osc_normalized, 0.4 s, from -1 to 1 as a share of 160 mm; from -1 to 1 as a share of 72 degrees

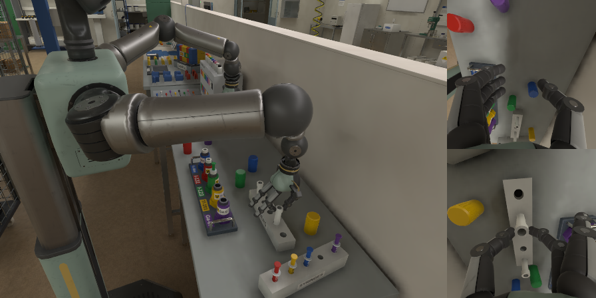R 550 -232 114, -6 1 -100, -98 17 6, 20, tips 0 -19 145, 23 91 139, 0 18 146, -23 92 137. L 621 297 219, 0 0 -100, 99 -13 0, 56, tips 0 38 145, 23 -36 147, 0 -36 147, -23 -36 147. Base. Camera 84 -775 721, 37 79 -49, 91 -41 2

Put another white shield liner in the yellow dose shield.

[-0.085, 0.121, 0.335, 0.000, 0.000, 0.000, 0.92, 0.000, 0.000, 0.000, 0.000, -0.024, 0.016, 0.000, 0.000, 0.000, 0.000, -0.053, 0.030, 0.000, 0.000, 0.000, 0.000, 0.000, 0.000, 0.12, 0.000, 0.000, 0.000, 0.000, 0.000, 0.000, 0.000, 0.000, 0.000, 0.000, 0.000, 0.000, 0.000, 0.000, 0.000]
